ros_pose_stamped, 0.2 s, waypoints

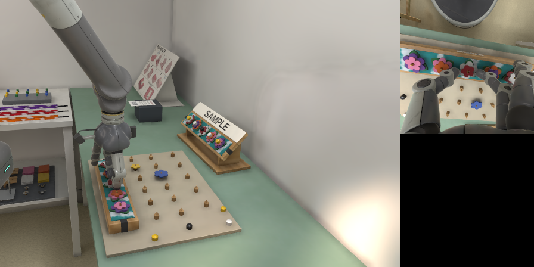R 412 182 71, -1 3 -100, -35 93 3, 37, tips 0 -31 176, 30 106 171, 0 30 178, -30 106 171. Base. Camera 512 -727 585, 14 92 -38, 99 -13 7
pose: {position: {x: 0.4124, y: 0.1819, z: 0.0713}, orientation: {x: 0.180, y: -0.983, z: -0.016, w: 0.004}}
gripper: {position: 0.0375}
thumb: {thumb_x: 0.0000, thumb_y: -0.0308, thumb_z: 0.1759}
index: {index_x: 0.0303, index_y: 0.1065, index_z: 0.1707}
middle: {middle_x: 0.0000, middle_y: 0.0300, middle_z: 0.1783}
ring: {ring_x: -0.0303, ring_y: 0.1063, ring_z: 0.1709}
base: {forward: 0.0000, left: 0.0000, turn_left: 0.000}

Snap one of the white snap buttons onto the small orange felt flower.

pose: {position: {x: 0.4124, y: 0.1820, z: 0.0771}, orientation: {x: 0.180, y: -0.983, z: -0.016, w: 0.004}}
gripper: {position: 0.0368}
thumb: {thumb_x: 0.0000, thumb_y: -0.0309, thumb_z: 0.1759}
index: {index_x: 0.0303, index_y: 0.1205, index_z: 0.1612}
middle: {middle_x: 0.0000, middle_y: 0.0285, middle_z: 0.1783}
ring: {ring_x: -0.0303, ring_y: 0.1203, ring_z: 0.1609}
